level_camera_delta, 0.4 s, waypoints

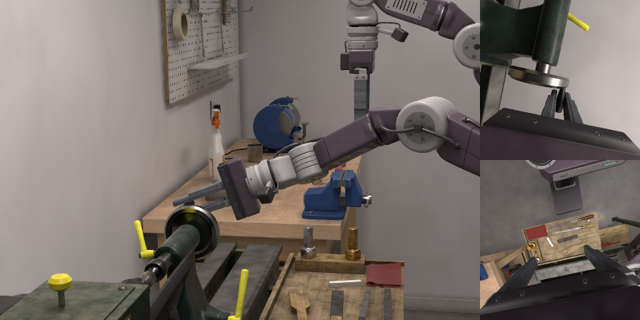R 254 235 1641, 0 100 0, -21 0 -98, 110. L -122 384 1477, -94 33 5, -33 -94 7, 17. Camera 646, 0 19 98, 100 2 0

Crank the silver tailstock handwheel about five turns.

R499500500500500500500 L465550507500500499496
